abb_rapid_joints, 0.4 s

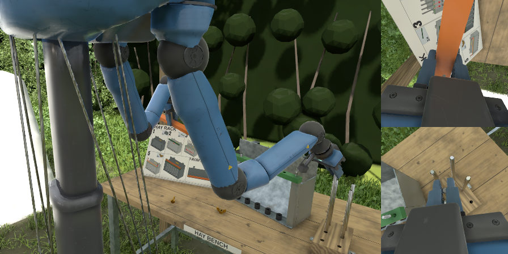R joints 9 18 98 0 -72 0, 677 -307 291, 69 -10 -72, -15 -99 0, 11. L joints 33 23 107 0 -113 -118, 503 493 317, 24 16 -96, -96 -8 -25, 30. Torso joints 773. Base. Camera -283 -752 687, 57 78 -26, 81 -58 3
T_ROB_R: MoveAbsJ [8.8,17.9,98.4,0.3,-71.9,-0.2], vmax, fine, tool0;
T_ROB_R: g_MoveTo 10.7;
T_ROB_L: MoveAbsJ [33.3,22.6,107.2,0.2,-113.2,-117.7], vmax, fine, tool0;
T_ROB_L: g_MoveTo 29.8;
Set_torso [773.2];
Set_base [0.0,0.0,0.0];

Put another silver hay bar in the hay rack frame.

T_ROB_R: MoveAbsJ [5.6,26.5,106.5,0.4,-88.4,-0.2], vmax, fine, tool0;
T_ROB_R: g_MoveTo 0.0;
T_ROB_L: MoveAbsJ [33.3,22.6,107.4,0.2,-113.3,-117.7], vmax, fine, tool0;
T_ROB_L: g_MoveTo 0.0;
Set_base [-0.1,0.1,0.0];
